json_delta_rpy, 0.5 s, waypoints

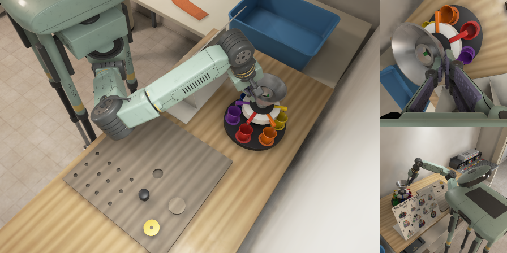R 679 248 1104, 14 39 -91, -29 -86 -41, 3. Base. Camera 958 -302 1826, -37 37 -85, 67 74 4

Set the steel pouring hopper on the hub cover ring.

{"arm": {"position": {"x": 0.2, "y": 9.9, "z": -14.0}, "rotation": {"roll": 0.5, "pitch": -0.1, "yaw": 0.4}, "grip": 0.00}, "base": {"forward": 0.1, "left": -0.2, "turn_left": 0.0}}
